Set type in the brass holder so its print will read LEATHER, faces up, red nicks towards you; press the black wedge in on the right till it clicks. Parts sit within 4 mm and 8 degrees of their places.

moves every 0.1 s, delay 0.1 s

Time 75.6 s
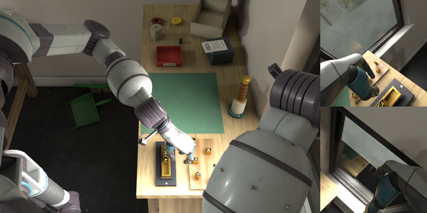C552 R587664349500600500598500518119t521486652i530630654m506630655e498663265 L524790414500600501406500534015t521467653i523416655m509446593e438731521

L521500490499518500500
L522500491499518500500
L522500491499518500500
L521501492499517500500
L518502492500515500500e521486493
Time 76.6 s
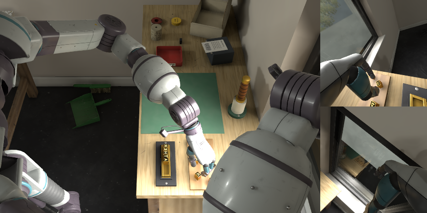C552 R588664349500600500598500518119t521486652i530630654m506630655e498663265 L540794407500600500432500573015t521467653i523416655m509446593e453722516

hold
L500500500
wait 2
L501505497
L501510494
L500512494
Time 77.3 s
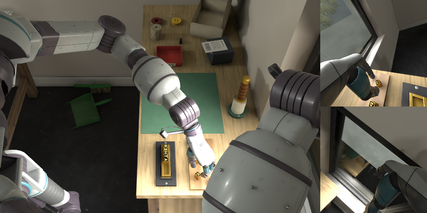C552 R587664349500600500598500518119t521486652i530630654m506630655e498663265 L540796406500600500432500574015t521467653i523416655m509446593e453724514

L501511498500499500500
L500510500
L499509500500500500500
L500505500
hold
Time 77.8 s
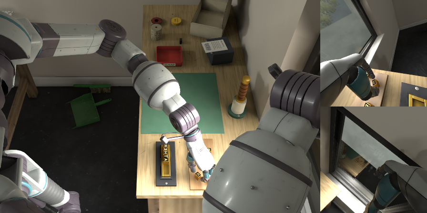C552 R587664349500600500598500518119t521486652i530630654m506630655e498663265 L540801405500600500432500573015t521467653i523416655m509446593e453726513

hold
Lt500499500i500503500
Lt500495500i500506500
Lt500492500i501509500
Lt500490500i501506500
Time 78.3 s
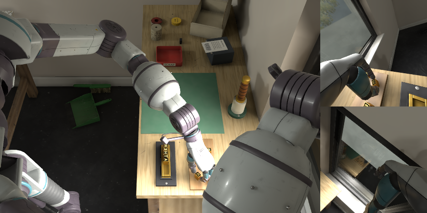C552 R588664349500600500598500518119t521486652i530630654m506630655e498663265 L540801405500600500432500573008t521462653i523422655m509446593e453726513

Lt500496500i501506500
Lt500498499i501506498
Lt501490496i502515495m500500497
Lt502480493i503521492m500501496
Lt503477492i504521492m500500496
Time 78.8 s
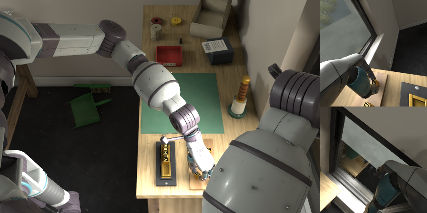C552 R588664349500600500598500518119t521486652i530630654m506630655e498663265 L540802405500600500432500573004t521460653i524426655m509446590e453726513

Li504522492m500500496
Lt503478493m500500496
Lm500500496
Lm500500496
hold
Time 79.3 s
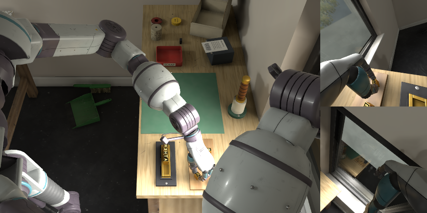C552 R587664349500600500598500518119t521486652i530630654m506630655e498663265 L540801405500600500432500573003t521460653i525426655m509446584e453726513

Lm500500496
L500497500
L499494500
L500489500m500498498
L500485500
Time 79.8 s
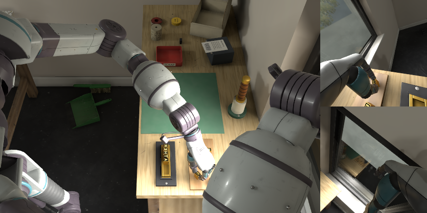C552 R588664349500600500598500518119t521486652i530630654m506630655e498663265 L540799405500600500432500573004t521460653i525426655m509445579e453725513

L500479500
L499478500
L500485500
L500494500
Le503496501
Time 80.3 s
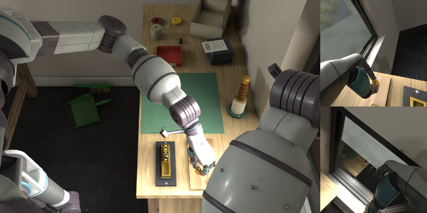C552 R587664349500600500598500518119t521486652i530630654m506630655e498663265 L540791406500600500432500573004t521460653i525426655m509444578e454722515

hold
hold
L499497500500506500500t504478493
L498495500500513500500
L495494502500519500500
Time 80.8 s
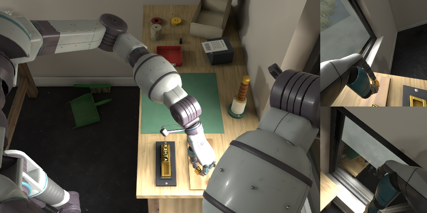C552 R587664349500600500598500518119t521486652i530630654m506630655e498663265 L540790405500600500439500579004t522460653i525426655m509444578e455720516

L490497503499523500500
L487497503499527500500
L487497504500528501500
L486497503500529501500
L486498503499529501500
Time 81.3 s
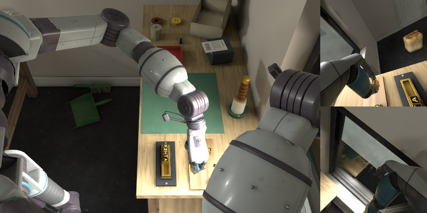C552 R587664349500600500598500518119t521486652i530630654m506630655e498663265 L534788407501600500482500598004t522460653i525426655m509444578e458715516

L486498503499529501500
L487498503500529501500e511497490
L486498503500529501500e513496488
L487498503500529501500e513497487
L486499503500529501500e514498486
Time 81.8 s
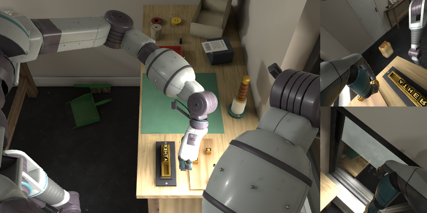C552 R588664349500600500598500518119t521486652i530630654m506630655e498663265 L526787409500600499535501594004t522460653i525426655m509444578e462715511

L486499503501529501500
L486499503501529501500
L486499503501529501500
L486499503501529501500e515494485
L486498503501529501500e515493485
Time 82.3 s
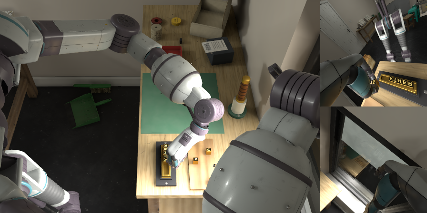C552 R588664349500600500598500518119t521486652i530630654m506630655e498663265 L519787411499600498577501563004t522460653i525426655m509444578e469713505

L486499503501529500500t505478493e514494486
L486500503501529500500e513495486
L487500503501527501500e512495487
L489499503501523501500e510495489
L489500502501517501500
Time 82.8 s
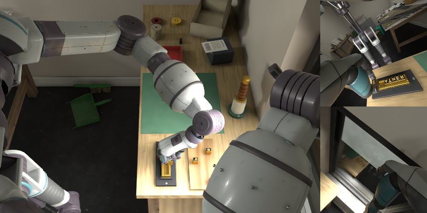C552 R588664349500600500598500518119t521486652i530630654m506630655e498663265 L512786412499600499598502519004t523460653i525426655m509444578e475711499

L490502502501512500500
L493505502501506500500
L496507501
L498505500
hold
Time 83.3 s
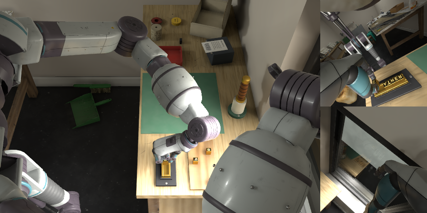C552 R587664349500600500598500518119t521486652i530630654m506630655e498663265 L509789413498600500600502508004t523460653i525426655m509444578e475711498

hold
hold
L502505501500502497500
L504510502500503494500
L502511502500502493500
L499509501500500493500
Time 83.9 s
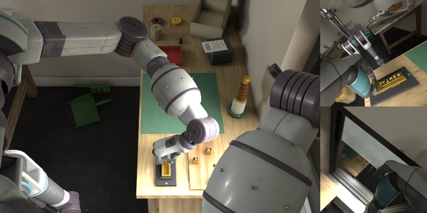C552 R588664349500600500598500518119t521486652i530630654m506630655e498663265 L510791413504600500600496506004t523460653i525426655m509444578e474712499

L498506501500500495500
L498504500500500497500
L499502500
hold
hold
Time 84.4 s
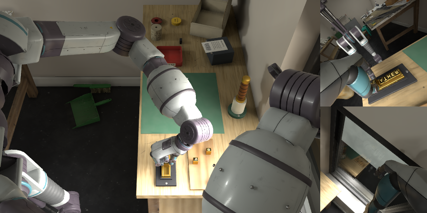C552 R587664349500600500598500518119t521486652i530630654m506630655e498663265 L509794414510599500599490506004t523460653i525426655m509444578e473712500

Lt502478493
L500501500
L500503501
L500504502
L500505502
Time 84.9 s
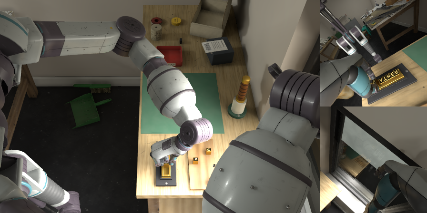C552 R587664349500600500598500518119t521486652i530630654m506630655e498663265 L510795414510600500599490506004t523459653i525425655m509444578e472713500

L500505501
L500503500500500501500
L500501500500500503500
L502502500500500506500
L503503500500500508500e507501490
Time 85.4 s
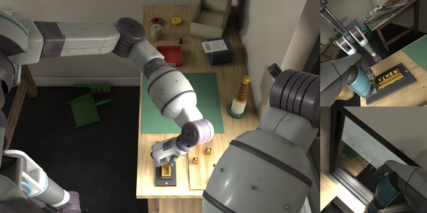C552 R587664349500600500598500518119t521486652i530630654m506630655e498663265 L510797414505600500600495506004t523459653i525425655m509444578e473714499

L504504501500500506500
L504505501500500504500
L502504502
L501501503
L501500503
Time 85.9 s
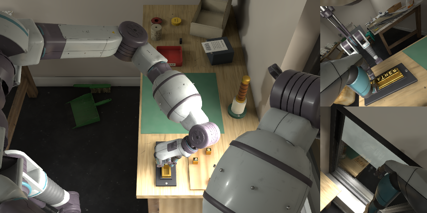C552 R588664349500600500598500518119t521486652i530630654m506630655e498663265 L510798415498600500600502506004t523459653i524425655m509444578e474715496

L501501503
hold
hold
hold
hold
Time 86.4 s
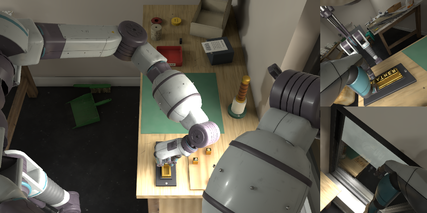C552 R587664349500600500598500518119t521486652i530630654m506630655e498663265 L510798415498600500600502506004t522459653i524425655m509444578e474715496

Lt502484495i502518494
Lt501495498i501506498
Lt500501500i501500500
Li501500500
Lt500501500i500500499
Li500500499
Lt501503500i500498500
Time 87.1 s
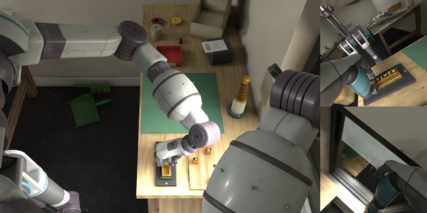C552 R588664349500600500598500518119t521486652i530630654m506630655e498663265 L510799416498600500600502506008t522461653i524422655m509444578e474715496

Lt500506500i499494500m500501504
Lm500502508
Lt499503500i499497500m500502509
Lm500500508
Lm500500503
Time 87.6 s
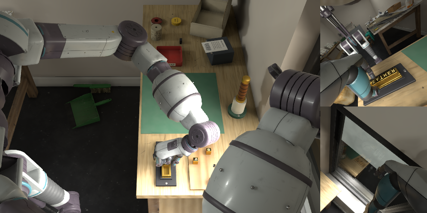C552 R588664349500600500598500518119t521486652i530630654m506630655e498663265 L510799416499600500600501506015t522467653i523416655m509446588e474715496

L500499500m500500503
L500496500m500500503
L500493500
L501487501
L502482503500499500500
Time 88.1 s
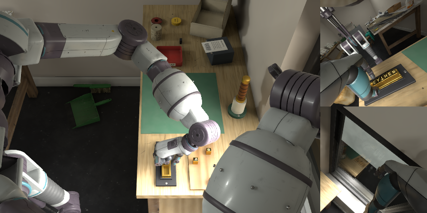C552 R588664349500600500598500518119t521486652i530630654m506630655e498663265 L511795416499600500600501506015t522467653i523416655m509446592e474714497

L505484505500490500500
L507490508500480501500
L508495511500474501500e486499520
L510497512500471500500e483499523
L511498513500469500500e480500524
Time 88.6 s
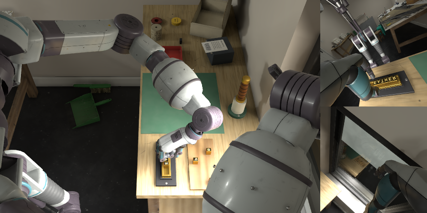C552 R588664349500600500598500518119t521486652i530630654m506630655e498663265 L514790420499600500591501540015t522467653i523416655m509446592e469712506

L510499513499468500500e477502525
L510499513499469499500e476502525
L510499512500469499500e476501525
L510500512500469500500e475501524
L511500513499469500500e474500523
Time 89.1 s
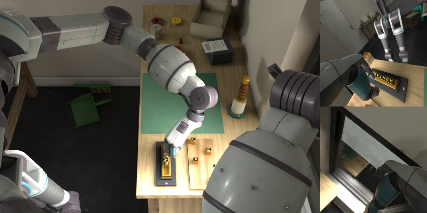C552 R587664349500600500598500518119t521486652i530630654m506630655e498663265 L520790427499600500555501584015t522467653i523416655m509446592e458713518

L511499513499469499500e474498523
L510500512500468499500
L509501512500468499500
L510500512499469499500
L510500513499469499500
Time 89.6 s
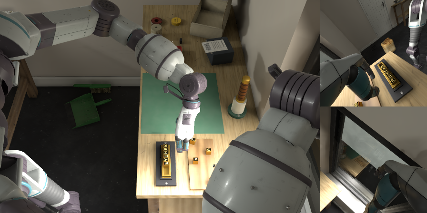C552 R587664349500600500598500518119t521486652i530630654m506630655e498663265 L526789433499600500500500600015t522467653i523416655m509446592e445711528

L510501513500469499500e480493516
L510500512500469499500e483491515
L511500512500469499500
L510501512500469499500
L510500512500469499500
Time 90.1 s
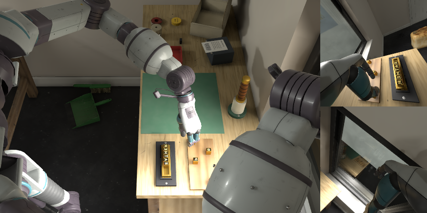C552 R588664349500600500598500518119t521486652i530630654m506630655e498663265 L531790440499600500446500584015t522467653i523416655m509446592e437709535

L510500512500469499500
L510502512501469499500
L509503511501472499500
L508503509501475499500
L506505506501481499500
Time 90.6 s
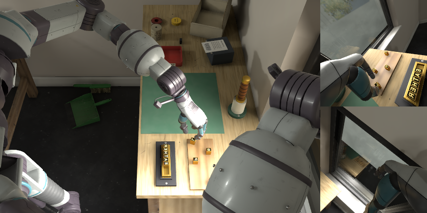C552 R587664349500600500598500518119t521486652i530630654m506630655e498663265 L536790446499600499411500545015t522467653i523416655m509446592e431714536

L503508503501486499500
L501510501501492500500
L500511500
hold
L500503500
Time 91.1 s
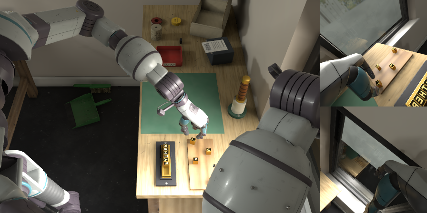C552 R588664349500600500598500518119t521486652i530630654m506630655e498663265 L537795447499600500406499533015t522467653i523416655m509446592e431718534

hold
hold
L502505497500499500500
L504510495
L503512496500499500500
L502511499
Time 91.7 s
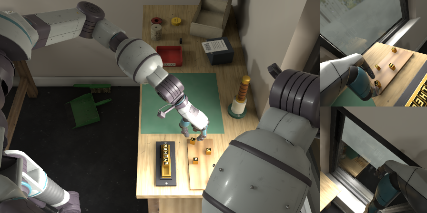C552 R587664349500600500598500518119t521486652i530630654m506630655e498663265 L538798445499600500405499532015t522467653i523416655m509446592e432720532

L500510500
L499509500
L500505500
hold
hold
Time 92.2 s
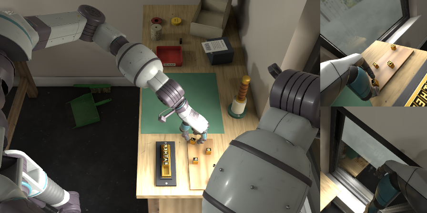C552 R587664349500600500598500518119t521486652i530630654m506630655e498663265 L538802445499600500405499531015t522467653i523416655m509446592e432722531

Li500503500
Lt499496500i500506500
Lt500492500i501509500
Lt500490501i501506500
Lt500492500i501506500
Lt500498499i500506498
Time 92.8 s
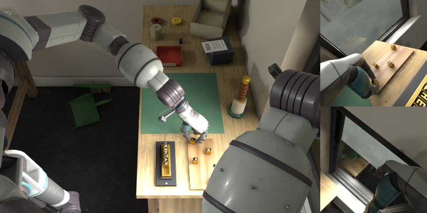C552 R587664349500600500598500518119t521486652i530630654m506630655e498663265 L538802445499600500405499531005t521461654i524423656m509446592e432722531

Lt501491496i502515495m500500497
Lt502482493i504522492m500501496
L500500500t503478492i504521492m500500496
Lt503477493i504522492m500500496
Lm500500496
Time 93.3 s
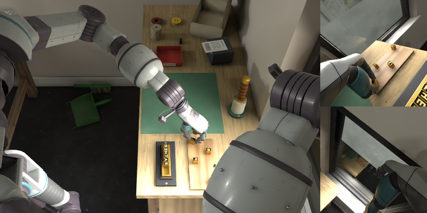C552 R588664349500600500598500518119t521486652i530630654m506630655e498663265 L538802445499600500405499531003t521460653i525426655m509446588e432722531

Lt503478493m500500496
Li502523491m500500496
hold
L500499500i504523491m500500496
L500497500e501496502
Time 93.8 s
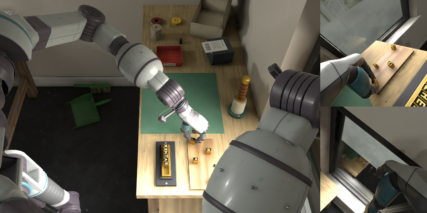C552 R588664349500600500598500518119t521486652i530630654m506630655e498663265 L538802445499600500405499531003t521460653i524426655m509446582e431722531

L500493500e501494502
L500489500m500498499e500494503
L500485500e500493504
L499481500500500500500e501492505
L500477500e501490505
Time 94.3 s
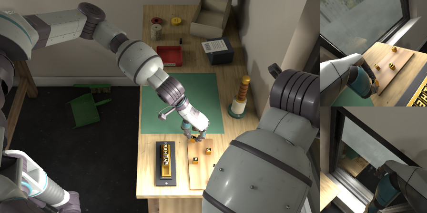C552 R587664349500600500598501518119t521486652i530630654m506630655e498663265 L538797445500600500405500531004t521460653i525426655m509444579e432719533

L500484500
hold
hold
Lt504478492
hold
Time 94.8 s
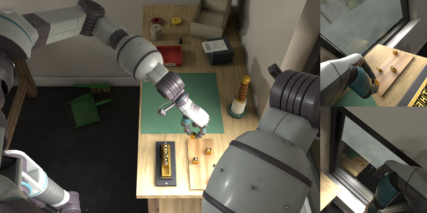C552 R587664349500600500598500518119t521486652i530630654m506630655e498663265 L538791445500600500405500531004t521460653i525426655m509444579e432717534

hold
L495496494500497499500
L488492486499495498500
L479492476499492497500
L473495469499490497500
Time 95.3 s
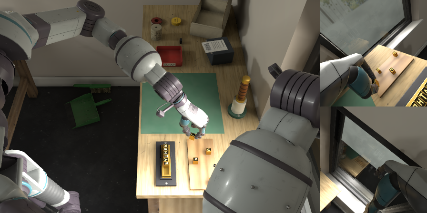C552 R588664349500600500598500518119t521486652i530630654m506630655e498663265 L535789442502600499404502527004t521460652i525426655m509444579e430720533

L468497463499489497500
L467497462500488496500
L467497460500488496500e501529480
L467498461500488496500e503530476
L470501464500489496500e503531474
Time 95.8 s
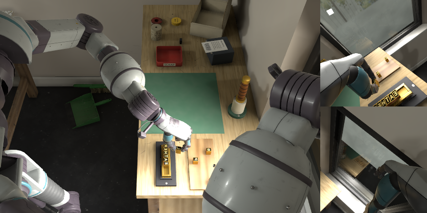C552 R587664349500600500598500518119t521486652i530630654m506630655e498663265 L518787422509600498401509506004t521460652i525426655m509444579e429734524

L474506469501491497500t505478493e502530474
L483512479501493498500e500523479
L491516489501495498500
L497516496
L498514499
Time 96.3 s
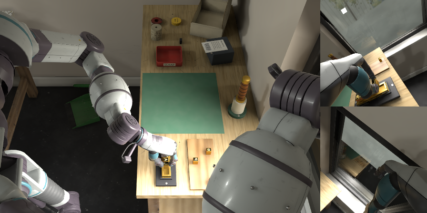C552 R587664349500600500598500518119t521486652i530630654m506630655e498663265 L509792411514599500401514492004t522460653i525426655m509444579e427745515

L500506500
hold
hold
hold
L500502502499499501500
L501504503
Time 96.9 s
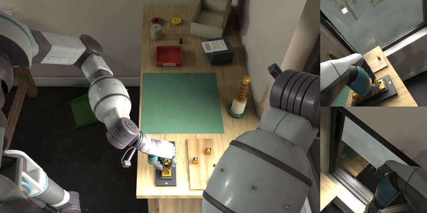C552 R587664349500600500598500518119t521486652i530630654m506630655e498663265 L509795410514599500401514492004t522460653i525426655m509444579e427746515

L501504503500499500500
L500504501
L499503500500500502500
L500502499500500504500
L501502500500500506500
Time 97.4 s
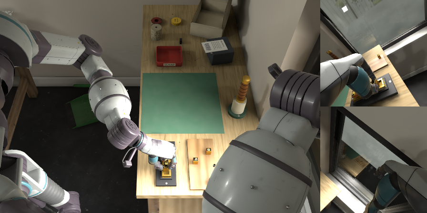C552 R587664349500600500598500518119t521486652i530630654m506630655e498663265 L509797411512599500401512491004t522460653i525426655m509444579e427746515

L502503500500500507500
L502504500500500507500
L502505501500500505500
L501505502e503497501
L500501502
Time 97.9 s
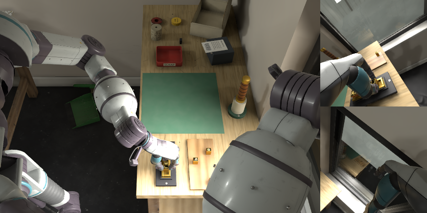C552 R588665349499600500598501518119t521486652i530630654m506630655e498663265 L510799412502600500400502490004t522460653i525426655m509444579e430745514

L500499502
L499500502
hold
hold
L500501500
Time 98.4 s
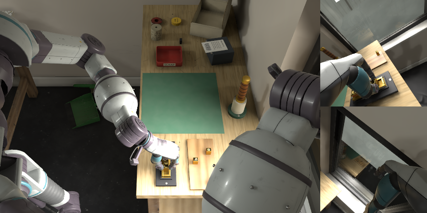C552 R588664349500600500598500518119t521486652i530630654m506630655e498663265 L510799412502600500400502490004t523460653i525426655m509444579e430745514

L500502500t502483495i502517494
L500502500t501494498i501506498
Lt500501500i500499500
hold
hold
